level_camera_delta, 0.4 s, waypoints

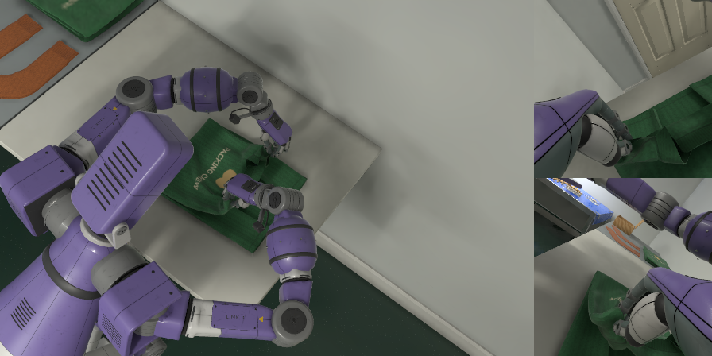R 86 1590 839, -15 98 13, -73 -20 65, 0, tips 17 43 122, 22 59 126, 5 57 126, -13 51 122. L 188 1591 1007, -5 100 2, -90 -5 44, 0, tips 17 -46 122, 22 -58 126, 4 -53 124, -13 -50 122. Base. Camera 2507, 10 86 50, 99 -11 0

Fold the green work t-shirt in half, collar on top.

R515518490502502501501t502523489i498481491m500490495r500501500 L517518492501498500500t502477488i498520492m500507497r500499500 B500500500
